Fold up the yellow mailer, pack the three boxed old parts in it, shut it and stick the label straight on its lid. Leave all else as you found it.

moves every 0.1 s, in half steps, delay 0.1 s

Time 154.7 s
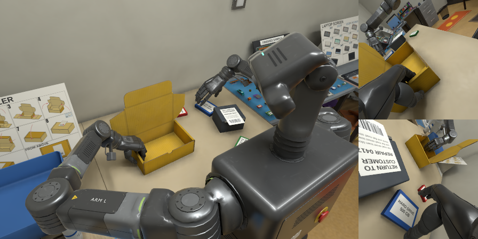C540 R540680506476594524427499431096t515488623i521603625m504606625r487607622l473603603e609629449 L463688408508600504411509456004t516462623i522442626m503443625r488445622l473446610e434629323

hold
hold
hold
R498516494t500502501i500501500m500498500r500498500l499500500
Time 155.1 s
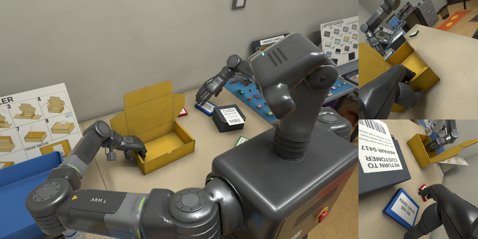C540 R541680506476594525427500431096t515488623i521603625m504606625r487607622l473603603e609629449 L463688408508600504411509456004t516462623i522442626m503443625r488445622l473446610e434629322

R498532492500502500500e500510498
R500538492
R502532496
R502530498
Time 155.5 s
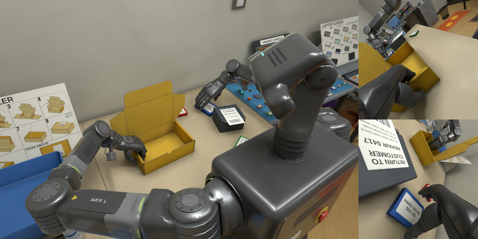C540 R540686505477594525427500432096t515489624i521604625m504605625r488605622l472602604e609631449 L463688408508600504411509456004t516462623i522442626m503443625r488445622l473446610e434629323

R500526498l500502499
R500516498 Li498517493m501503499r500503499
hold
hold
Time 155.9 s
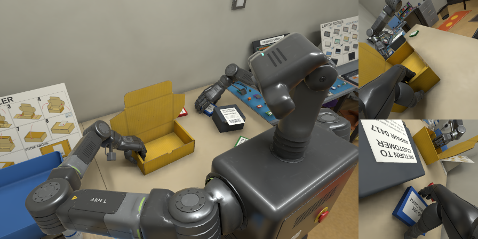C540 R540691505477594525427500432096t515490624i521604625m504605625r488605622l472603603e608634448 L463688408508600504411509456004t516462623i522442626m503443625r488445621l473446610e434629322

Rt500504501i500496501m500497501r500498500l500498501
R502498498t500510501i500490501m500491501r500492500l500494503
Rt500513500i500487500m500488500r500489500l500492504
Rt500511500i500490500m500489500r500489500
Rt500509499i500490499m500489499r500489500l501494503
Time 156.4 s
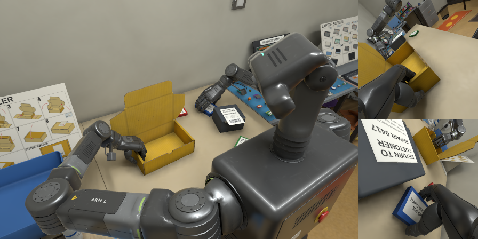C540 R540691505476594525427500432079t515501625i521593626m504595626r488596622l472597606e608634448 L463688408508600504411509456004t516462623i522442626m504443626r488445621l473446610e434629323

Rt499502501i500500501m500502500r500496500
Rt499508501i500497501m500502500
Rt499515501i500496501m500501500r500499500 Lt499482492i498517492
Rt500515501m500498500r500499500
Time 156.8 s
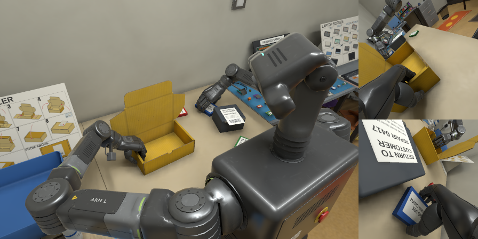C540 R540691505476594525427499432077t515502625i521593626m504594626r488591622l473591609e608634448 L463688408508600504411509456004t516462623i522442626m504443625r488445621l473446610e434629323

Rt501514500i500492500m500496499l499500500
Ri500491500m500496500r500498500
hold
R500498498
hold
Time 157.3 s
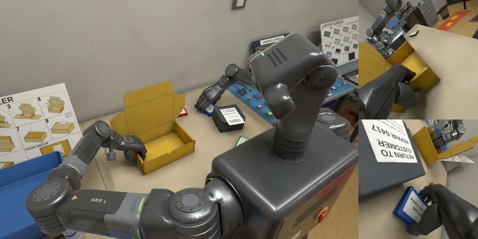C540 R540691505476594525427500432075t516503625i521593625m504593625r487590622l472589609e608634448 L463688408508600504411509456004t516462623i523443625m504444625r488446621l473446610e434629323

R500486498
R500466498
R500440496
R502418492500502500500
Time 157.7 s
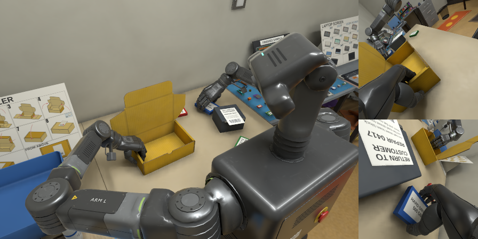C540 R540687505476594525427500432075t516503625i521593625m504594625r487590622l472589609e609633449 L463688408508600504411509456004t516462623i523443625m504444625r488446621l473446610e434629322

R500404486500504500500e532460506
R500402478e534458504
R498406468500504500500
R498408460
